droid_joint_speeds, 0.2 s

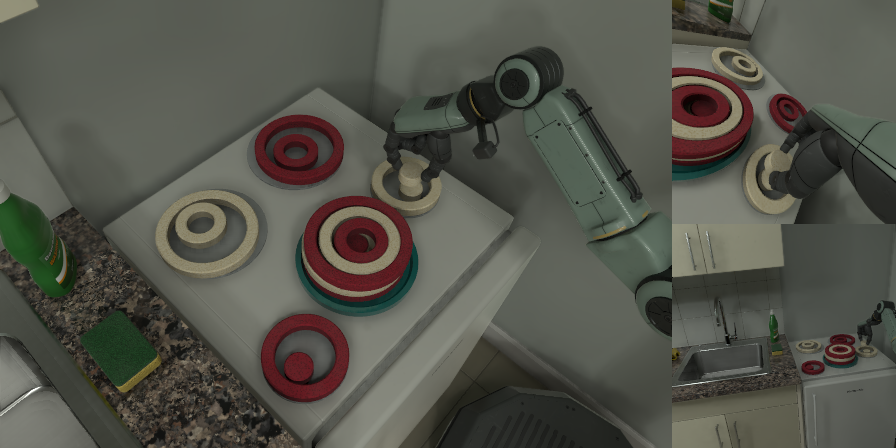R joints 18 7 110 15 -83 -23, 587 -91 947, 0 -1 -100, 99 13 0, 20, tips 19 28 148, 20 81 150, 8 52 82, -13 50 73. Torso joints 740. Base. Camera 358 485 1614, 32 -49 -81, -81 -59 3

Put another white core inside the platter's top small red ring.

[-0.37, -0.02, 0.27, -0.06, -0.21, 0.21, 0.96, 0.000, 0.000, 0.000, 0.000, 0.000, 0.000, 0.000, 0.000, 0.000, 0.000, 0.000, 0.000, 0.000, 0.000, 0.000, 0.00]
